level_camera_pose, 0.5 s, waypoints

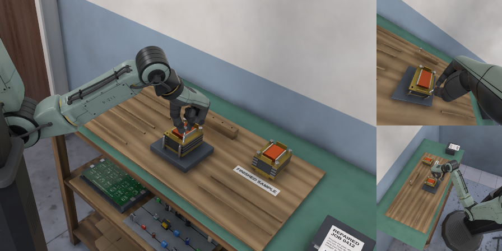R 43 598 804, 0 100 0, 83 0 56, 0, tips 19 44 148, 21 69 150, 8 54 76, -13 51 67. Base. Camera 744, 5 59 80, 100 -9 0
R511649451500600500583500556000t500500500i500500500m500500500r500500500 B500500500

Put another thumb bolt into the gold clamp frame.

R511653451t504519494i504480492
